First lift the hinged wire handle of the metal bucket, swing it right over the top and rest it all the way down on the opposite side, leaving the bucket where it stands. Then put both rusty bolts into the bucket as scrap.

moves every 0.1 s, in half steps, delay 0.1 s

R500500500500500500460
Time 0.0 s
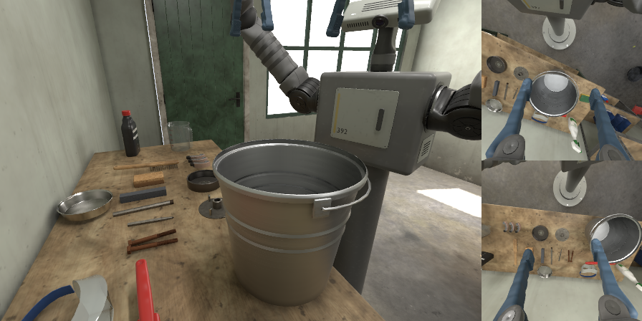C521 R507480431500600500559500419124e504459501 L559487377500600500560500420124e624457337

R507506495500496502460 L510500489500496500500
R516514486497488504460 L522500473500488500500
R530526474495476509500 L544500448500478500500
R544536462492466513500e453538460 L564500425500466500500
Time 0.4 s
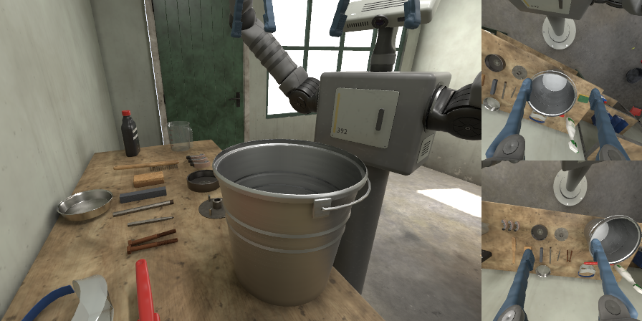C521 R508481429499600499562500422117e503460501 L561487375500600500563500422124e625457336

R553544456492458515460e443550439 L569500420500464500500
R558548450491456517462e443554422 L562500429500468500500
R558550450493454517500e453550414 L540500452500478500500
R558548450493454517500e465544412 L522500475
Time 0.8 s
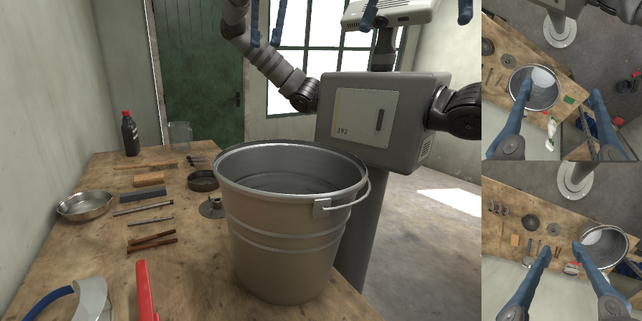C521 R517489422489599493579504439046e494467492 L572487362499600501577501436124e638460331

R558548450495454519500e475536411
R558548450495454519500e487530411
R560550451497454522500e495524412
R560550451499456522500
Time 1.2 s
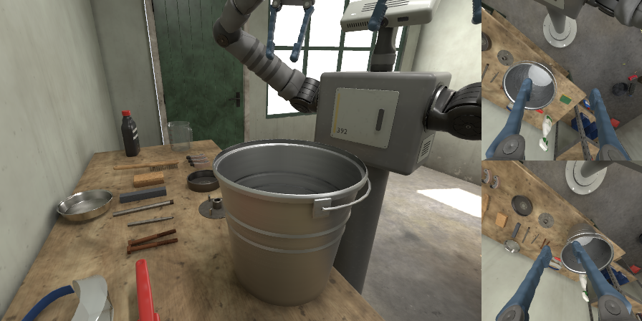C521 R527497413480597486592513462046e489474477 L574487360499600500579501438124e642461330

R560550451499456522500
R558548450501456522500
R560548451500456524500
R560548451502456525500
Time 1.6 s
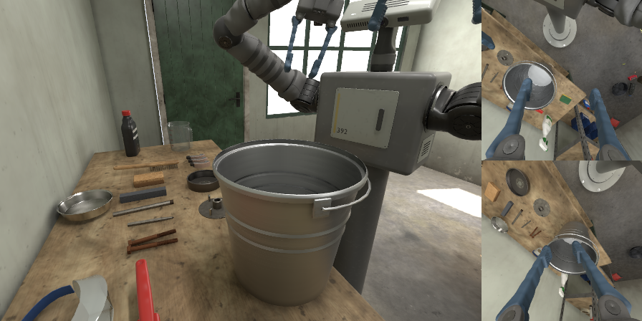C521 R536505406472594480596525484046e491476462 L574487360500600500579501438124e642460330

R558550450502458527500
R556552450504458527500
R554554450506458527500
R550558451506458527500
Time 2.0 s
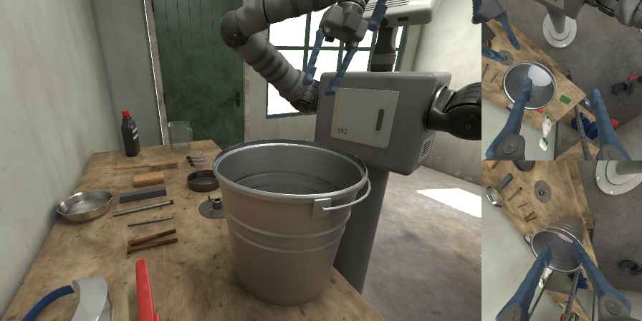C521 R547514396462589473590542511046e497475449 L574487360500600500579501438124e642460331

R542562452508460528500
R532568452508460530500
R519572452508462530500
R507578455510462530500
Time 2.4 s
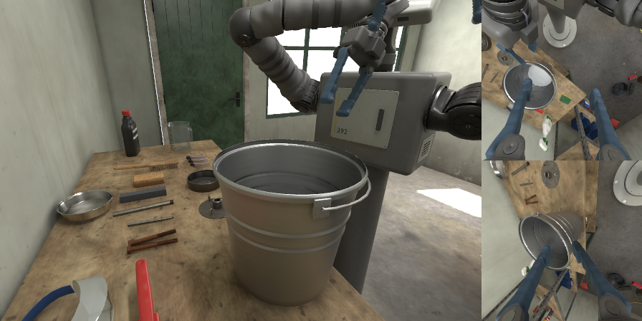C521 R553524389455584469579554531046e504476438 L574487360500600500579501438124e642460331

R498570463508466528500
R492556474507474521500
R490536484504482515500
R491520493503490509500
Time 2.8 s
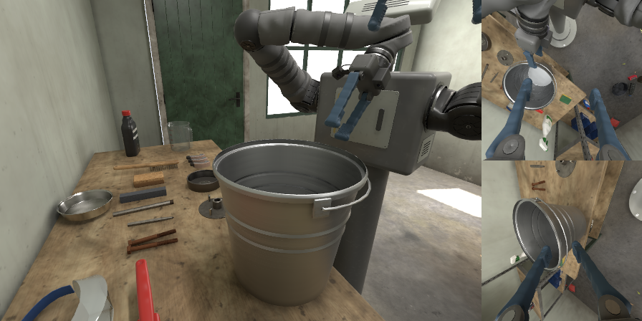C521 R554536382449577463561563548046e508478431 L574487360500600500579501438124e642460330

R495510495
R498504500
hold
hold
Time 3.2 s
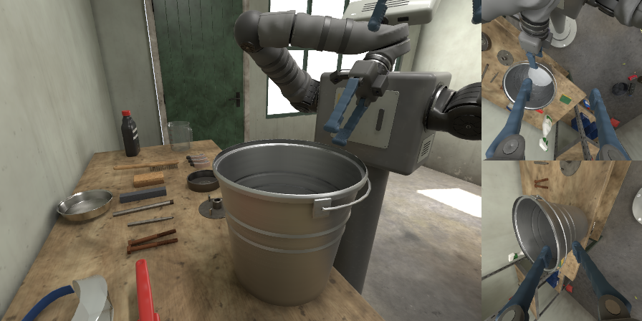C521 R553538381447576462556565551046e508479431 L574487360500600500579501438124e642460330

R489514492
R480530483
R471540477
R471542475
R475538480
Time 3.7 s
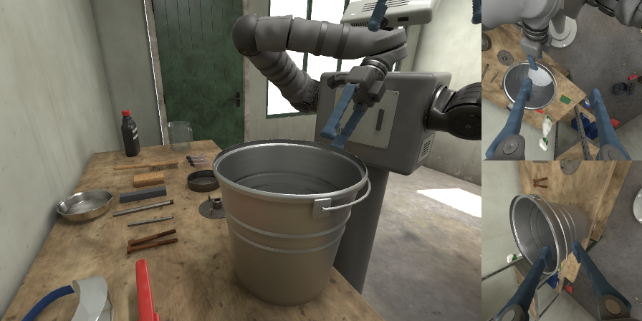C521 R550542379447576462556565551046e506482430 L574487360499600500579501438124e642460330

R478534483
R482526487
R485518490500498498500
R491506493501498494500
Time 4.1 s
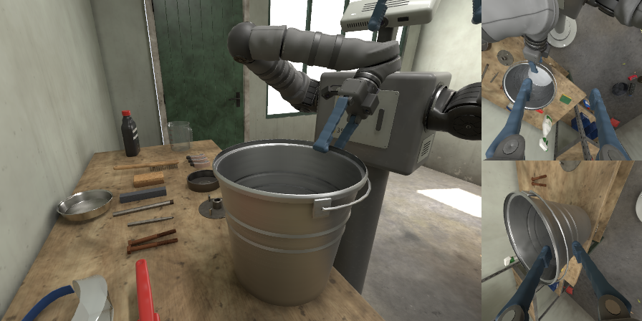C521 R546548376447576462556565551046e503486430 L574487360499600500579501438124e642460330

R495496495500500488500
R498486498498500488500
R500480500493500491500
R500472500491500493500
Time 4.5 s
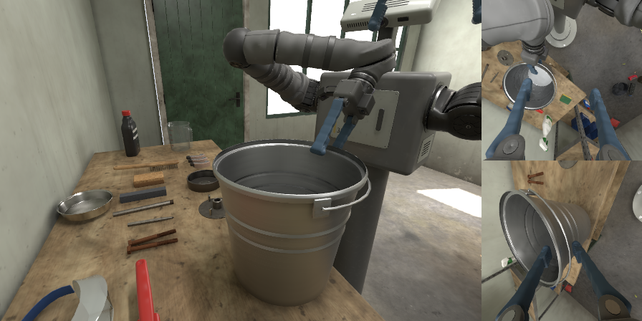C521 R545548374452579462560562551046e500489432 L574487360499600500579501438124e642460330

R500468502489500492500
R498458502485502492500
R495450503483504489500e478504527
R491444503482506485500e473506532
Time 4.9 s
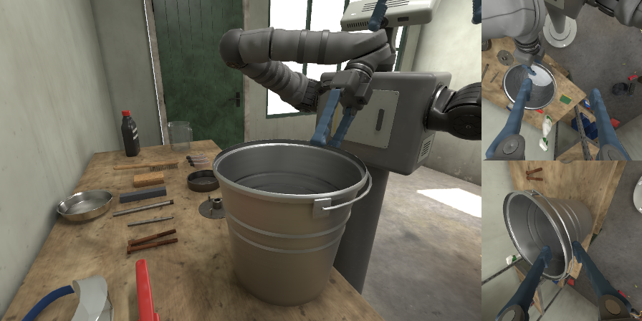C521 R545543375455578457563562547046e497489435 L574487360499600500579501438124e642460330

R486440502482506483500
R476440498481508479500
R468442495481510477490
R463448492484512471500
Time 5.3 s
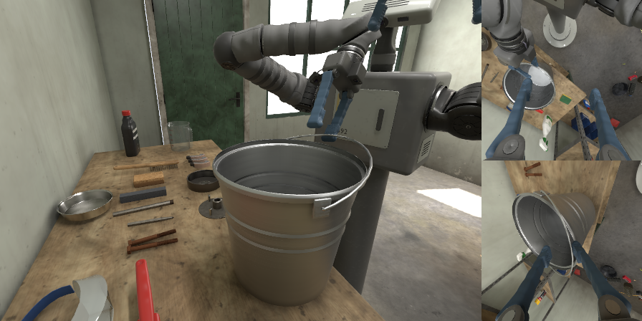C521 R543533375461577450570560539046e492490442 L574487360499600500579501438124e642460330

R457454491487514468478
R451458490490516462500
R447462492494518459475
R441466489499518451500
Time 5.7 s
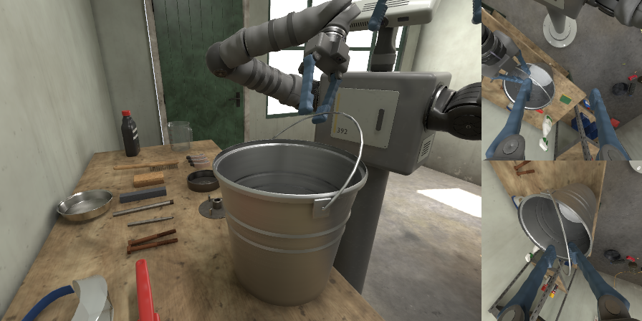C521 R536525374472579446583549528024e485497449 L574487360499600500579501438124e642460330

R437472488502516446500
R429480487505512440500
R421486486508510434500
R417496485511508431500
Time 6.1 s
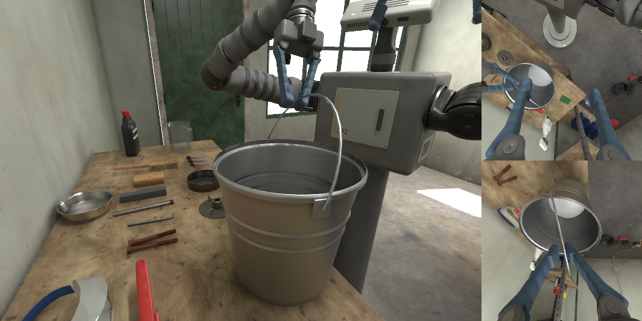C521 R525519372492585448596520520012e479508455 L574487360499600500579501438124e642460330

R417504485513508429512
R423514486514510433500
R429520487515512440524
R435528488516516448500
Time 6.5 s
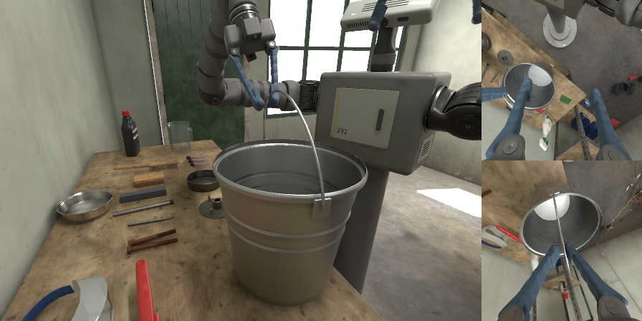C521 R511519370526585454597479515012e476520458 L574487360499600500579501438124e642460330

R441534489517518454534
R447540490520518463500
R453542491521516469500
R459546492524514475500
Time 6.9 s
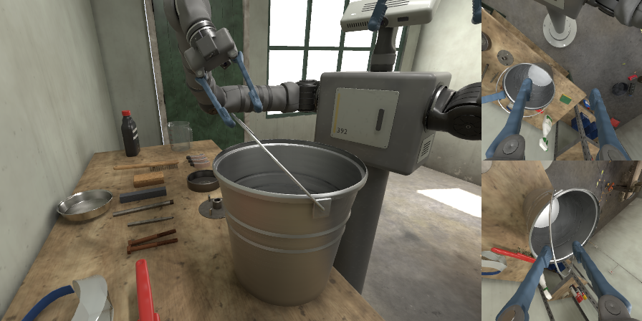C521 R501525368546579459587450502047e476527459 L574487360499600500579501438124e642460330

R461552492523514479500
R469556493525512484500
R477560492524510488500
R487560494524506490500
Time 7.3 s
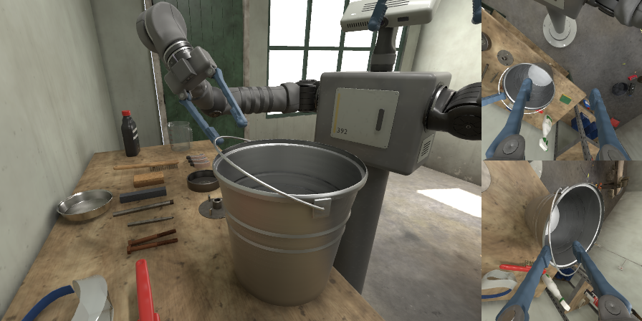C521 R494533366554577466579439488047e476528457 L574487360499600500579501438124e642460330

R491558495523506493500
R497554495521504495500
R498548498521502497500
R500540498517500493500
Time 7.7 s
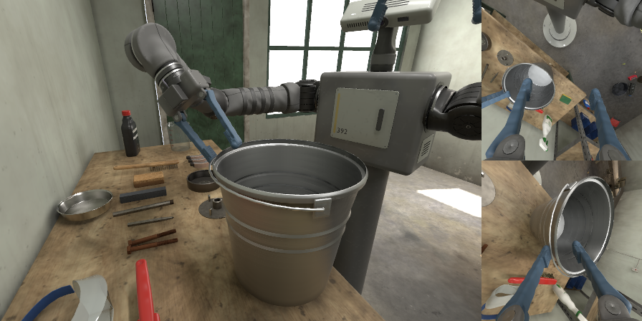C521 R492542365557578474575437478047e477529453 L574487360500600500579501438124e642460330

R498532500514500488500
R498520500
hold
R502504500500500498500
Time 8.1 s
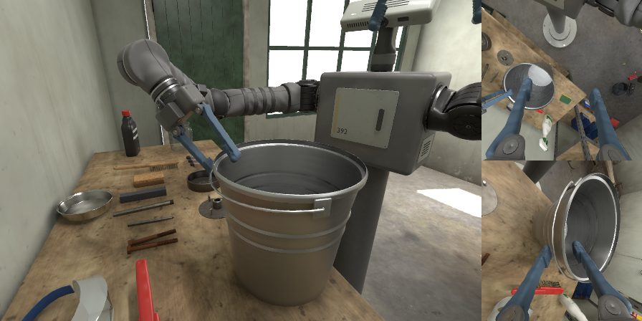C521 R492549365562577481571436471047e478529451 L574487360500600500579501438124e642460330

hold
hold
hold
R491488503
